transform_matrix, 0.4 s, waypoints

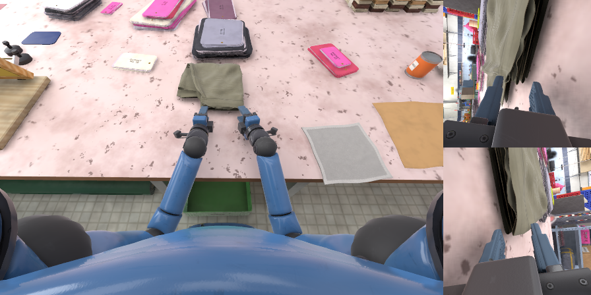R 607 -84 51, 92 28 -29, 30 0 95, 40. L 605 72 51, 94 -8 -34, -34 -1 -94, 40. Base. Head 0 60. Camera 97 0 650, 50 0 -87, 0 -100 0
right matrix: -0.268 0.298 0.916 0.607 0.960 0.005 0.280 -0.084 0.079 0.955 -0.287 0.051; gripper: 0.040
left matrix: -0.067 -0.341 0.938 0.605 -0.997 -0.015 -0.077 0.072 0.040 -0.940 -0.339 0.051; gripper: 0.040
base: 0.000 0.000 0.000
head: 0.001 1.050

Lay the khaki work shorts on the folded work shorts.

right matrix: -0.268 0.296 0.917 0.619 0.961 0.011 0.277 -0.083 0.072 0.955 -0.287 0.042
left matrix: -0.067 -0.341 0.938 0.620 -0.997 -0.015 -0.077 0.067 0.040 -0.940 -0.339 0.049
base: -0.001 0.000 0.000
head: -0.007 1.051
